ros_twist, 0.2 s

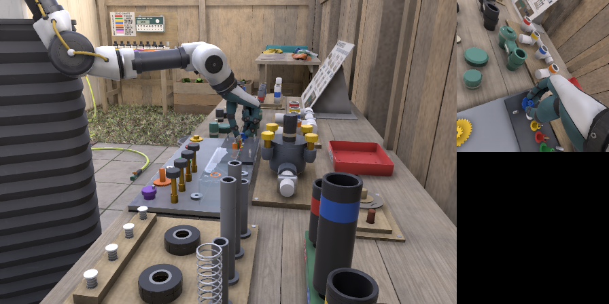R 532 -304 49, 0 0 -100, 99 14 0, 13, tips 15 34 124, 24 64 126, 6 60 124, -10 41 60, -21 40 55. Base. Camera 127 -1180 326, 36 87 -33, 92 -39 0

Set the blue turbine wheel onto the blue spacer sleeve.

twist: {linear: {x: 0.000, y: 0.000, z: 0.000}, angular: {x: 0.00, y: 0.00, z: 0.00}}
gripper: {position: 0.021}
thumb: {thumb_x: -0.004, thumb_y: -0.033, thumb_z: 0.003}
index: {index_x: 0.001, index_y: 0.020, index_z: -0.001}
middle: {middle_x: 0.000, middle_y: 0.016, middle_z: 0.002}
ring: {ring_x: 0.000, ring_y: -0.010, ring_z: 0.016}
little: {little_x: -0.001, little_y: 0.000, little_z: 0.007}
cmd_vel: {linear: {x: 0.000, y: 0.000}, angular: {z: 0.00}}
